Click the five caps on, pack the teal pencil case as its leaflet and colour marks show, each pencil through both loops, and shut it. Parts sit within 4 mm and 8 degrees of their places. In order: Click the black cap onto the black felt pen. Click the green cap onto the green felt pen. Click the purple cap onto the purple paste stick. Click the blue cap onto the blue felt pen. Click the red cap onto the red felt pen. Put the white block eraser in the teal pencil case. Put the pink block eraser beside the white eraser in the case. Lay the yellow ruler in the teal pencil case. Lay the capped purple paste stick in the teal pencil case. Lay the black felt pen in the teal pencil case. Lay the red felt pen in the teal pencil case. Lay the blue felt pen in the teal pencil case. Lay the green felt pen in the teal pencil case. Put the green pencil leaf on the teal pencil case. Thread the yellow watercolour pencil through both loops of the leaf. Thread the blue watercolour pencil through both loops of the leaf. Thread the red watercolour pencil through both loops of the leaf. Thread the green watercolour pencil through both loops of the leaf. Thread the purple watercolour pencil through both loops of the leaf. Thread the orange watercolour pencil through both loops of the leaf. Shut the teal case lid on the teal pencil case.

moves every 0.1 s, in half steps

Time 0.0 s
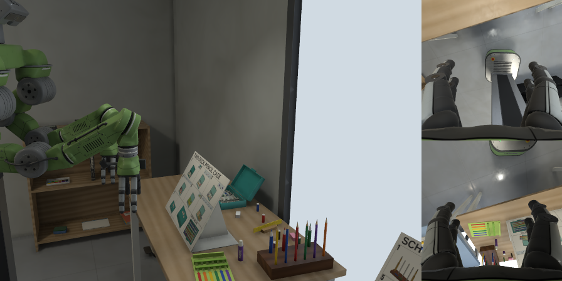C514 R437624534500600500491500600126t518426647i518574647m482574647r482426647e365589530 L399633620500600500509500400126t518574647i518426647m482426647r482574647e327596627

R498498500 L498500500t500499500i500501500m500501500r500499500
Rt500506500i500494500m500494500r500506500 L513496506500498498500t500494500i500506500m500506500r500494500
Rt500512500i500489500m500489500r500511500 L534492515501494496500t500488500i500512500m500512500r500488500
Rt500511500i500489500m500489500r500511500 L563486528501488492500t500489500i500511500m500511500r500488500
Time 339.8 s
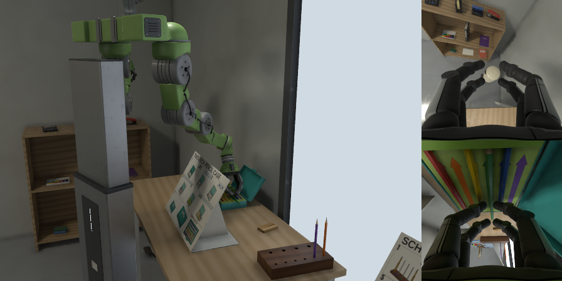C514 R530671664516586452595500531010t518485646i518510647m482509645r482490646e489581634 L384547791490567573590475535025t518521647i518480647m482480647r482520647e395569704

Rt500502500
Rm500503501r500498501
hold
Rr500499500
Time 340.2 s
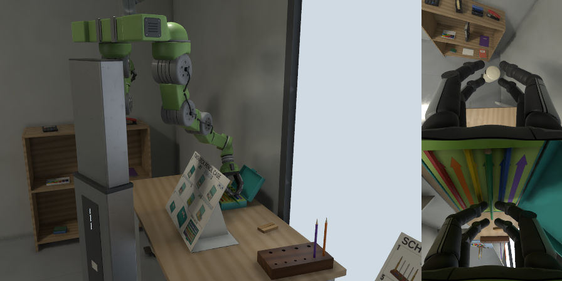C514 R530671664516586452595500531010t518487646i518513647m482512647r482488647e489581634 L384547791490567573590475535025t518521647i518480647m482480647r482520647e395569704

hold
hold
hold
hold
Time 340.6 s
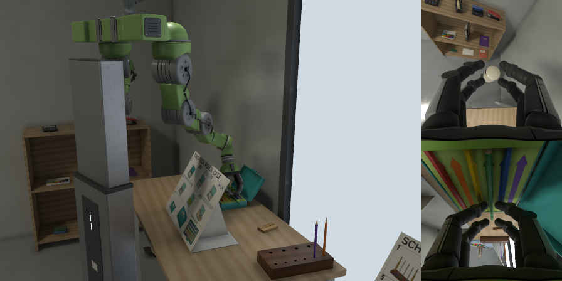C514 R530671664516586452595500531010t518487646i518513647m482513647r482488646e489581634 L384547791490567573590475535025t518521647i518480647m482480647r482520647e395569704

hold
hold
R506492478t500503500i500496500m500497500r500503500
R512488459t500505500i500494500m500495500r500505500e492512461
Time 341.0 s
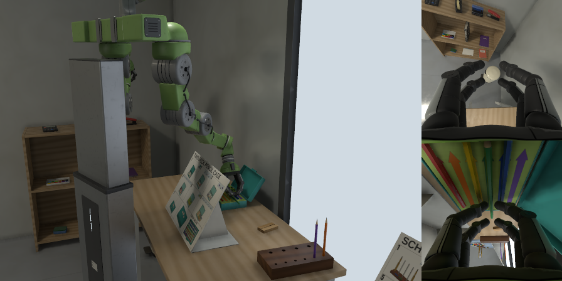C514 R531670662516586452595500531007t518488646i518512647m482511647r482489646e489581633 L384547792490567573590475535025t518521647i518480647m482480647r482520647e395569704

R518490438m500495500e489518444
R521496428502502501500t500505500i500494500m500495500r500505500e489522439
R521500422t500505500m500495500r500505500
R520502425t500501500i500496499m500497499r500503499
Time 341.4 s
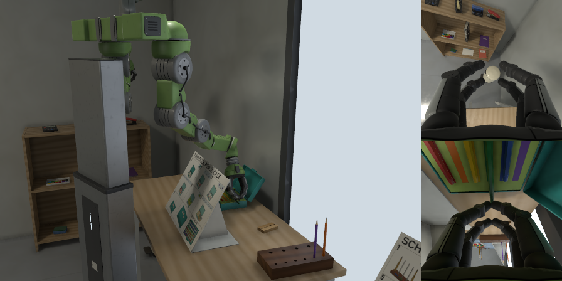C514 R535670648515587453595500530000t518493647i518507648m482507647r482493647e487585620 L384547791490567573590475535025t518521647i518480647m482480647r482520647e395569704

R517508441t500506497i500490495m500491496r500509496
R511516463t500504498i500492496m500493497r500507497
R502514490i500493497
R495506511r500506498
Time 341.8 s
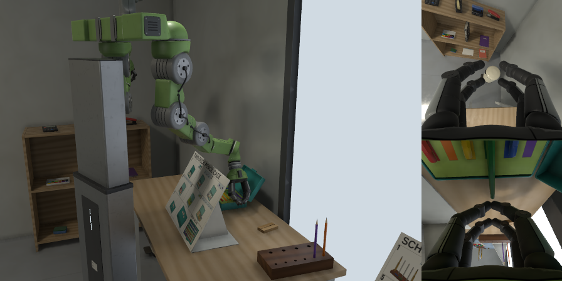C514 R537672643515587452595500530000t518493647i518506647m482506647r482494647e486587615 L384547791490567573590475535025t518521647i518480647m482480647r482520647e395569704

R492500527
R488500530
R488498534t500505498i500492497m500491497r500508497
R488498534t500509496i500487494m500486494r500514494
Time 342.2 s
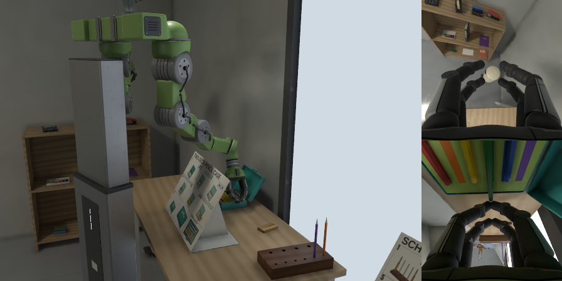C514 R535672650515586452595500530000t518494647i518505647m482506647r482494647e487586620 L384547791490567573590475535025t518521647i518480647m482480647r482520647e395569704

R489498528t500511495i500484492m500483492r500516492
R492498521
R494498517t500509496i500486493m500486493r500513493
R494500517t500510496i500485493m500485493r500514493
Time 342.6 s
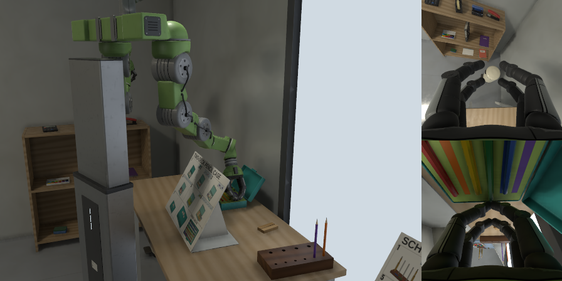C514 R533672654515586452595500530000t518494647i518505647m482505647r482495647e488585624 L384547791490567573590475535025t518521647i518480647m482480647r482520647e395569704

R492500516
R493500514t500510495m500485492r500515493
R496498509t500511495i500484492m500484492r500516493
R498496504
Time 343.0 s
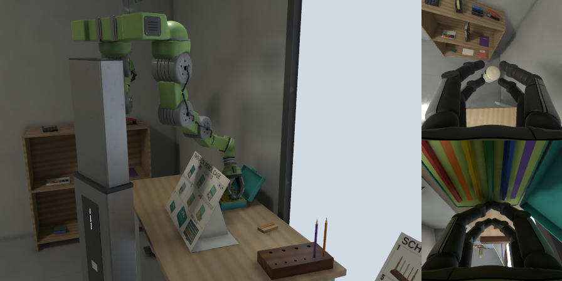C514 R532672657515587452595500530000t518494647i518505647m482505647r482494647e488584627 L384547791490567573590475535025t518521647i518480647m482480647r482520647e395569704

R500488496r500516492
R501478494
R501482494
R500492496
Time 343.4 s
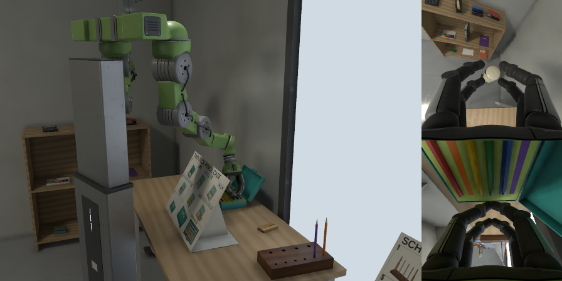C514 R532669657515587453595500530000t518494647i518505647m482505647r482495647e487583625 L384547791490567573590475535025t518521647i518480647m482480647r482520647e395569704

hold
hold
hold
R503480493503502499500t500509495i500486493m500486493r500513493
R509466486507506499500t500500498i500497497m500497497r500502497
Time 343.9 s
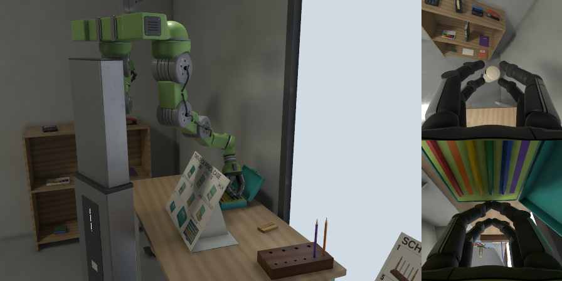C514 R532668657515587453595500530000t518494647i518505647m482505647r482495647e487583625 L384547792490567573590475535025t518521647i518480647m482480647r482520647e395569704

R521472470516514499500t500490499i500509499m500509499r500491499
R531492457522522499500t500487500i500514500m500514500r500487500
R536498453525526499500t500490501m500512501
R538496456528526498500
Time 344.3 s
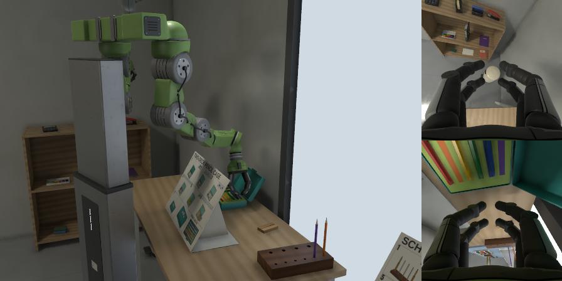C514 R538665650510593464599496517018t518482646i518516646m482516646r482484646e486583615 L383547791490567573590475535025t518521647i518480647m482480647r482520647e395569704

R537492460530524497500i500502500m500502500r500498500
R536488462530524497500
R538482462530522497500
R538480461529522494500t500501500i500499500m500499500r500501500
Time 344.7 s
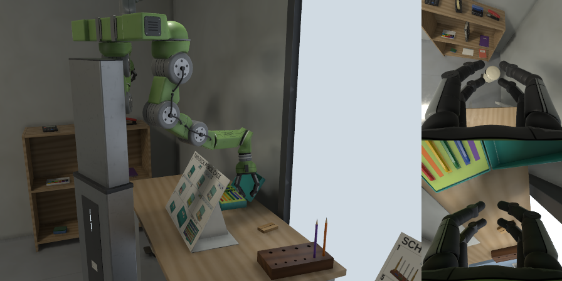C514 R545663643507598483600492498021t518481647i518518646m482518646r482482646e484584604 L384547791490567573590475535025t518521647i518480647m482480647r482520647e395569704

R541478460530522492500
R542476458530522492500
R542474458530522492500
R545472455529522489500
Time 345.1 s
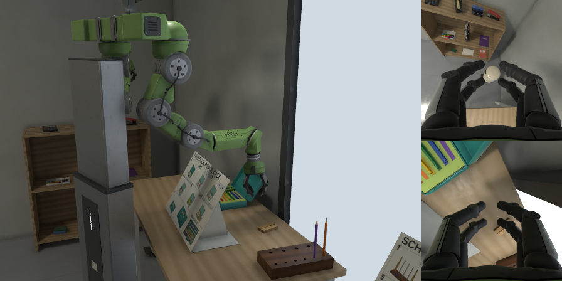C514 R554658636511599503598490481019t518482647i518517646m482517647r482483646e480585597 L384547791490567573590475535025t518521647i518480647m482480647r482520647e395569704

R547470451527522489500
R547468447528522487500
R547468443528524487500
R547470438527524484500
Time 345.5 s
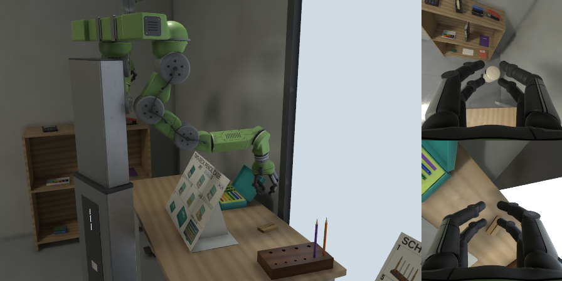C514 R564652626521596521592488463019t518482647i518517646m482517647r482483646e477585593 L384547791490567573590475535025t518521647i518480647m482480647r482520647e395569704

R547470434526524483500
R545472428524524482500
R545470424524524482500
R543472418522524482500
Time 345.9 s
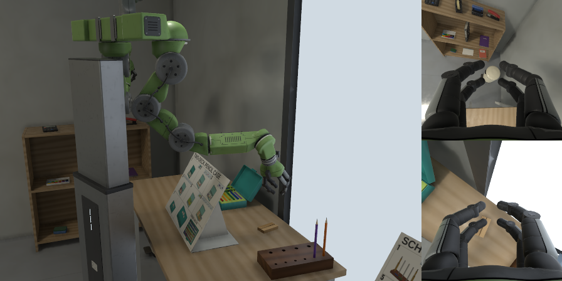C514 R574645613536588532583486446019t518482647i518517646m482517647r482483646e475586590 L384547791490567573590475535025t518521647i518480647m482480647r482520647e395569704

R540472415521524479500
R537474411521526479500
R533476407521526479500
R530476404521526479500
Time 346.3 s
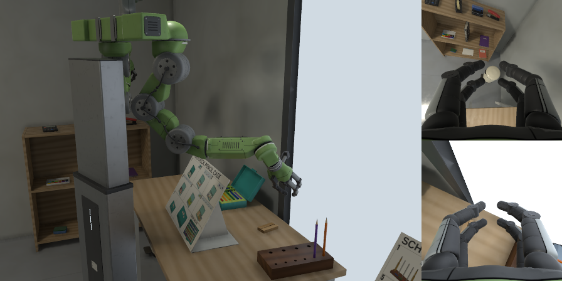C514 R583640595554576537570485430019t518482647i518517646m482517647r482483646e474587588 L384547791490567573590475535025t518521647i518480647m482480647r482520647e395569704

R525478399518526480500
R522482397518528480500
R516484395518528480500
R511486392517528479500
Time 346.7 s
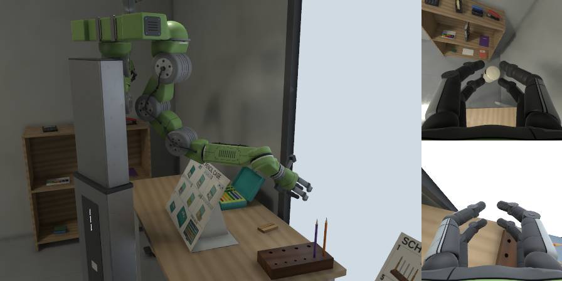C514 R588635574570562535553487416019t518482647i518517646m482517647r482483646e475588586 L384547791490567573590475535025t518521647i518480647m482480647r482520647e395569704

R506488392516530481500
R503492391517530482500
R497494390517530482500
R491498392517530482500
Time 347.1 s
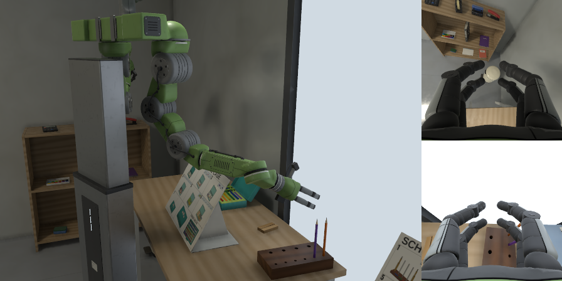C514 R589633552584548527534492406019t518482647i518517646m482517647r482483646e477590582 L384547791490567573590475535025t518521647i518480647m482480647r482520647e395569704

R486506398518530486500
R485514409515526487500
R490528442509518491500
R496538476
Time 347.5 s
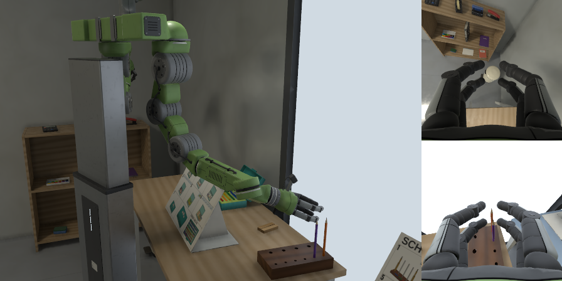C514 R587635534591537516517500401019t518482647i518517646m482517647r482483646e479592578 L384547791490567573590475535025t518521647i518480647m482480647r482520647e395569704

R497530496
hold
hold
hold
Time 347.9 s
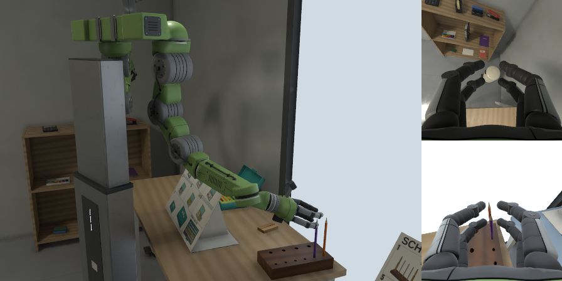C514 R587639533592537515516500401019t518482647i518517646m482517647r482483646e479593577 L384547791490567573590475535025t518521647i518480647m482480647r482520647e395569704

hold
hold
hold
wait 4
R499524502
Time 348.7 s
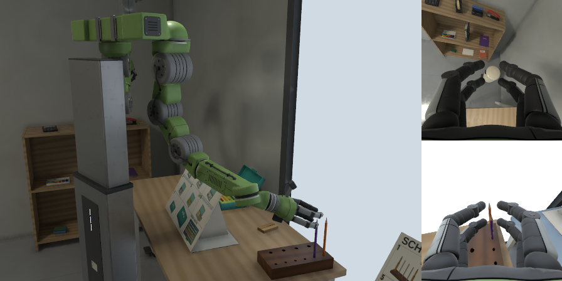C514 R587639533592537515516500401019t518482647i518517646m482517647r482483646e479593577 L384547791490567573590475535025t518521647i518480647m482480647r482520647e395569704

R498552504
R496576503502498501500
R498586499
R498590499499500502500
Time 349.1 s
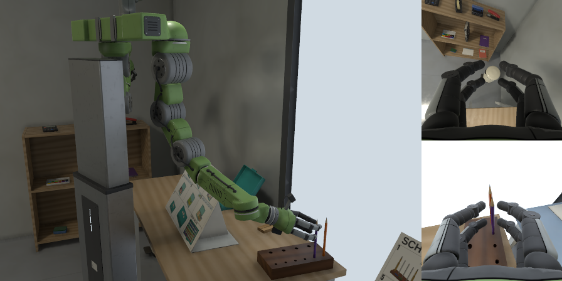C514 R587653534591537516517501402019t518482647i518517646m482517647r482483646e482596574 L384547791490567573590475535025t518521647i518480647m482480647r482520647e395569704

R498586499
R498568499
R498550499
R498526499
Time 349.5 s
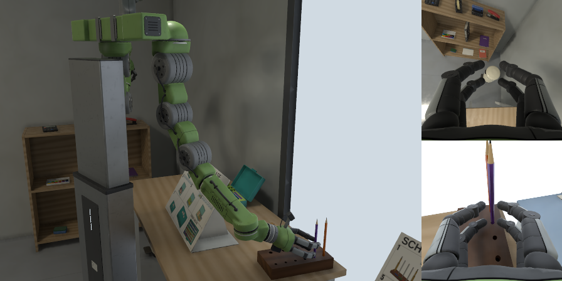C514 R587667534591537516517500401019t518482647i518517646m482517647r482483646e487597568 L384547791490567573590475535025t518521647i518480647m482480647r482520647e395569704

hold
R498500499
hold
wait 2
Rt500505500i500495500m500495500r500504500
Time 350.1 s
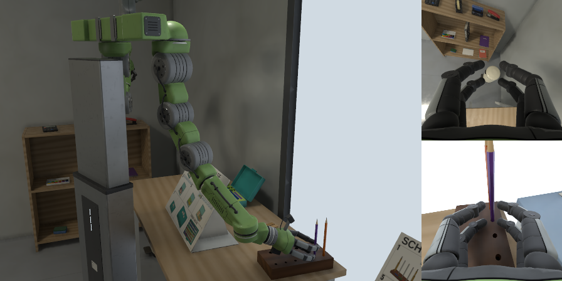C514 R587669534591538516517500401019t518482647i518517646m482517647r482483646e488597568 L384547791490567573590475535025t518521647i518480647m482480647r482520647e395569704

hold
Rt500505500i500495500m500495500r500504500
Rt500505500i500495500m500495500r500504500
Rt500505500i500495500m500495500r500504500
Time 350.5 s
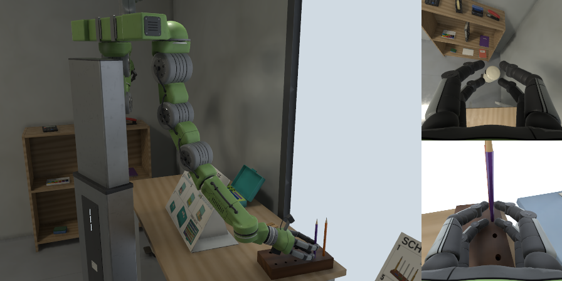C514 R587669534591538516517500401007t518489647i518512647m482512647r482487646e488597568 L384547791490567573590475535025t518521647i518480647m482480647r482520647e395569704

Rt500505500i500495500m500495500r500504500
Rt500500499i500500499m500495500r500504500
Rt500499499i500500499m500495500r500504500
Rr500505500
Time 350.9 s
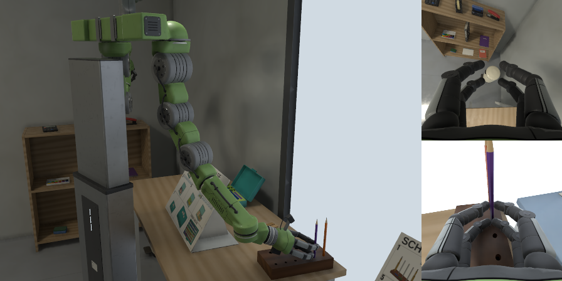C514 R587669534591538516517500401006t518490647i518512647m482506647r482491647e488597568 L384547791490567573590475535025t518521647i518480647m482480647r482520647e395569704

Rt500501499i500498499m500498499r500501499
Rt500506498i500492497m500493496r500506497
Rt500509496i500487494m500488493r500511494
Rt500510496i500485493m500486492r500514493
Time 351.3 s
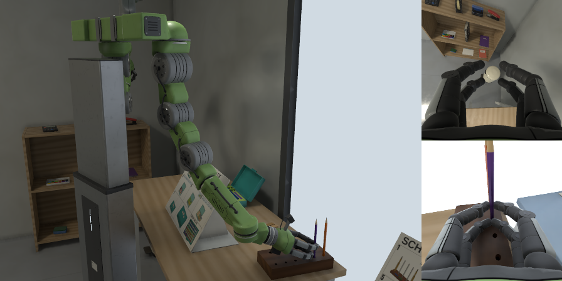C514 R587669534591538516517500401003t518491646i518510646m482504646r482493646e488597568 L384547791490567573590475535025t518521647i518480647m482480647r482520647e395569704

hold
Ri500486494m500487494
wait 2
R498472499
R499446502
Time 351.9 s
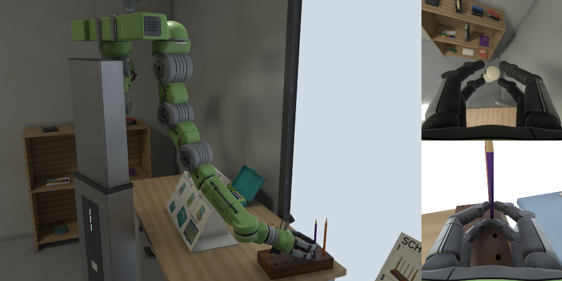C514 R587667534591538516517500401002t518492646i518510646m482504646r482493646e487597569 L384547791490567573590475535025t518521647i518480647m482480647r482520647e395569704

R499426511499498502500
R499426526498494504500
R497440558493484510500
R495462590490476517500
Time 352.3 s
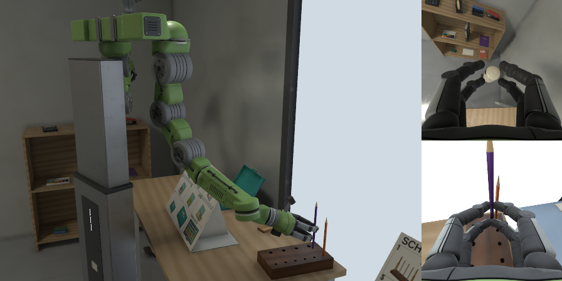C514 R587653540589542519521499402002t518492646i518510646m482504646r482493646e480596577 L384547791490567573590475535025t518521647i518480647m482480647r482520647e395569704

R491476608490472522500
R489482612490472522500
R486486610490470522500
R481488610491470524500
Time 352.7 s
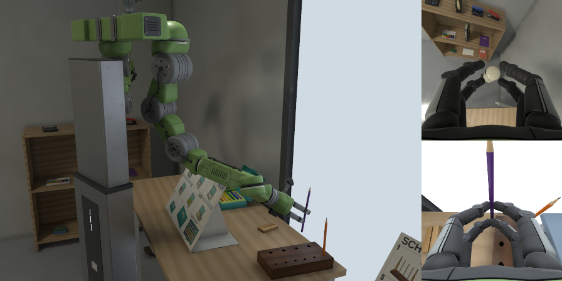C514 R584650563576557530540495408002t518492646i518509646m482504646r482493646e475593585 L384547791490567573590475535025t518521647i518480647m482480647r482520647e395569704

R476492608491468524500
R472496606491468524500
R470500601489468524500
R468502596489470524500
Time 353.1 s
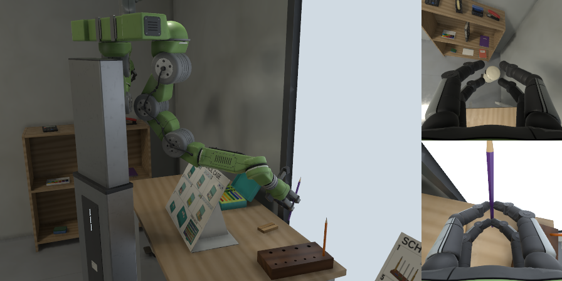C514 R578649585558572539559497419002t518492646i518509646m482504646r482493646e472590588 L384547791490567573590475535025t518521647i518480647m482480647r482520647e395569704

R464506591486470524500
R462508586486468524500
R461510579485468522500
R461512572483470521500
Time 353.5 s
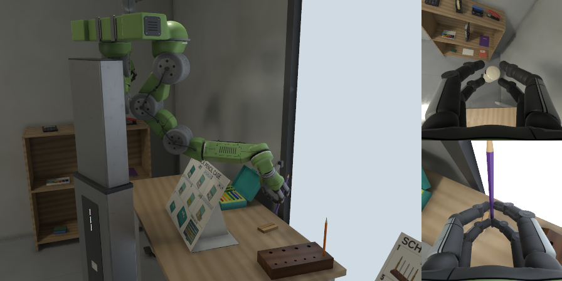C514 R570651603537584540574499433002t518492646i518509646m482504646r482493646e472587589 L384547791490567573590475535025t518521647i518480647m482480647r482520647e395569704

R460516567482470520500
R460516561480472519500
R462516553478472518500
R464514547475472515500
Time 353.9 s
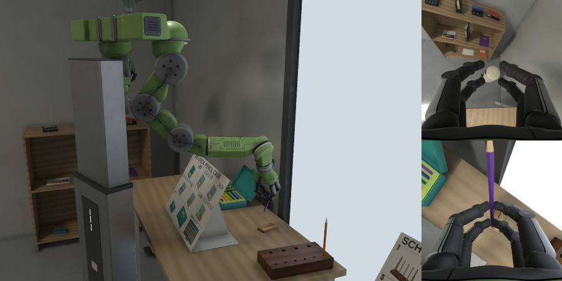C514 R562654615518593532586501449002t518492646i518509646m482504646r482493646e474585590 L384547791490567573590475535025t518521647i518480647m482480647r482520647e395569704

R467514542474474512500
R468518540473474511500
R471516537471474511500
R475514535470476508500
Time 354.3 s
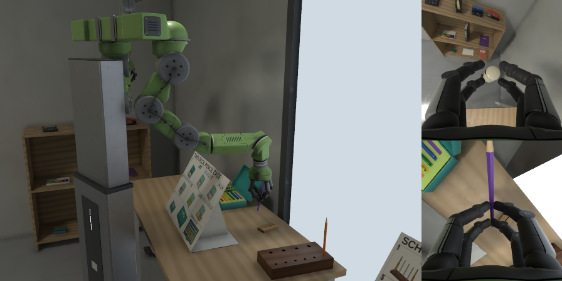C514 R555658623506599515594500466002t518492646i518509646m482504646r482493646e478585593 L384547791490567573590475535025t518521647i518480647m482480647r482520647e395569704

R478514534469476505500
R479512534470476503500
R481510535469476501500
R483508536470478499500
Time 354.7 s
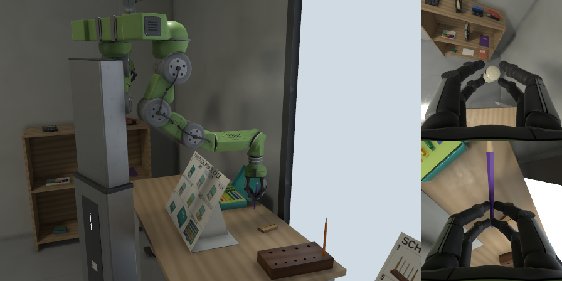C514 R551661630503600493598496482002t518492646i518509646m482504646r482493646e482584598 L384547791490567573590475535025t518521647i518480647m482480647r482520647e395569704

R484506539470478497500
R484504543470476497500
R484502548469476494500
R483500554470476493500
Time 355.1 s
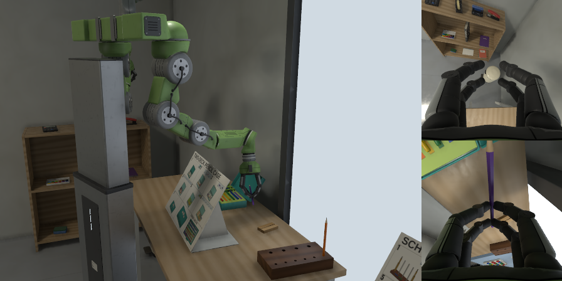C514 R548662639508596472600491500002t518492646i518509646m482504646r482493646e486584606 L384547791490567573590475535025t518521647i518480647m482480647r482520647e395569704

R480498561473474492500
R477494569475472493500
R471492575476472491500
R470492577477472492500
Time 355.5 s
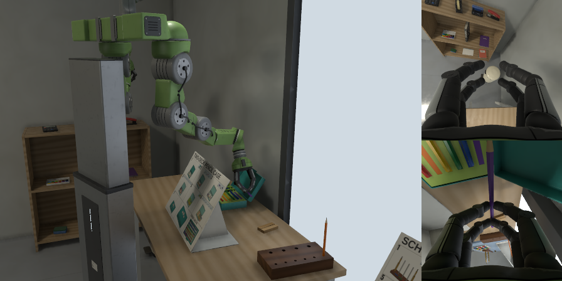C514 R543661652521588457597487521002t518492646i518510646m482504646r482493646e488582619 L384547791490567573590475535025t518521647i518480647m482480647r482520647e395569704

R476502560485478495500
R486514535493488497500
R492514512498496499500
hold
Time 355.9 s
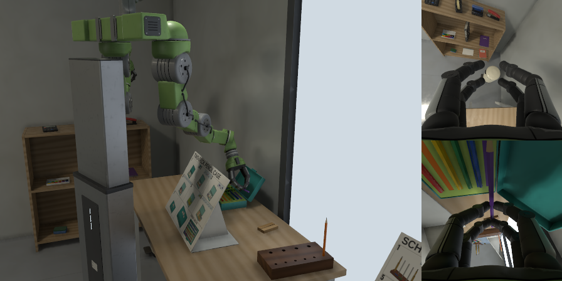C514 R540662661528583452594487532002t518492646i518509646m482504646r482493646e488581628 L384547792490567573590475535025t518521647i518480647m482480647r482520647e395569704

hold
hold
hold
hold
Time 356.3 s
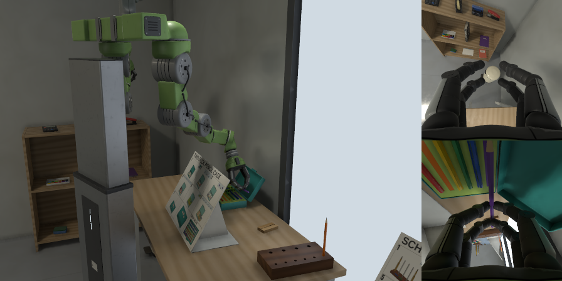C514 R540662661528584453594487532002t518492646i518509646m482504646r482493646e488581628 L384547791490567573590475535025t518521647i518480647m482480647r482520647e395569704

hold
hold
hold
hold
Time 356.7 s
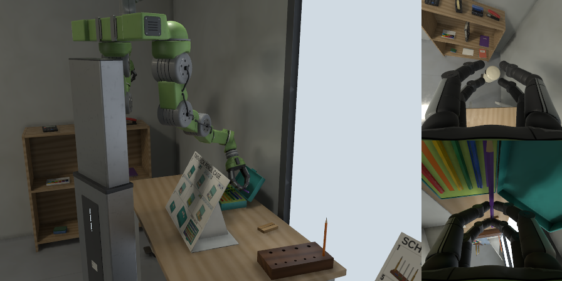C514 R540663661528584453594487532002t518492646i518509646m482504646r482493646e488581628 L384547791490567573590475535025t518521647i518480647m482480647r482520647e395569704

hold
R502500496
hold
R500498496
hold
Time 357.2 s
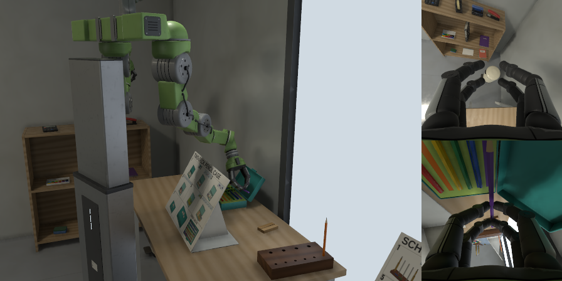C514 R540663661528584453594487532002t518492646i518509646m482504646r482493646e488581628 L384547791490567573590475535025t518521647i518480647m482480647r482520647e395569704

hold
hold
R500516500500498500500
R499534502
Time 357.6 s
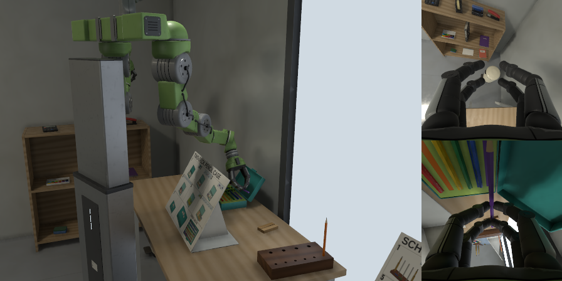C514 R540663661528584453594487532002t518492646i518510646m482504646r482493646e488581628 L384547791490567573590475535025t518521647i518480647m482480647r482520647e395569704

R498540504500498500500
R498532510
R496520514
R493508519
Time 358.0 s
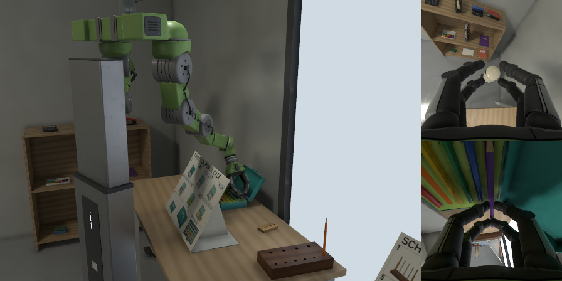C514 R540670663529583453593487533002t518492646i518509646m482504646r482493646e490582632 L384547791490567573590475535025t518521647i518480647m482480647r482520647e395569704

R490500522
R491498520
R495498511
R498498504
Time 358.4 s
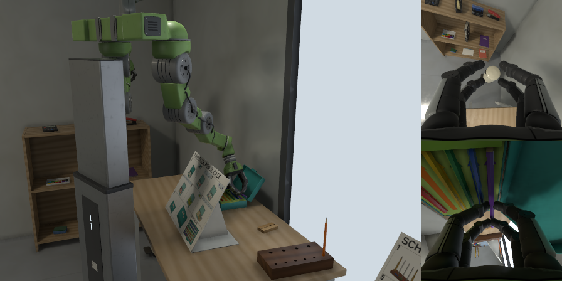C514 R538671667529583453593487533002t518492646i518509646m482504646r482493646e490580636 L384547791490567573590475535025t518521647i518480647m482480647r482520647e395569704

hold
hold
Rt500507497i500490496m500490495r500510496
Rt500502499i500497499m500497499r500503499
Rt500499500i500501500m500501500r500499500
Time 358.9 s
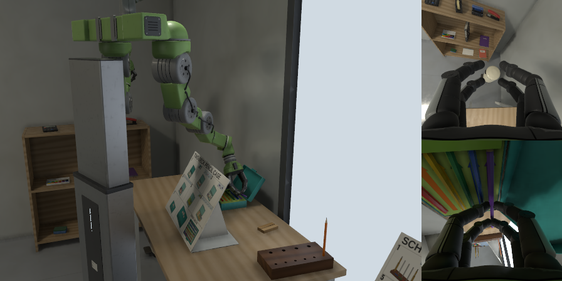C514 R538671667529584453593487533002t518491646i518510646m482504646r482493646e490580636 L384547791490567573590475535025t518521647i518480647m482480647r482520647e395569704

Rt500499500i500501500m500501500r500499500
Rt500498500i500501500m500502500r500498500
Rt500498500i500502500
hold
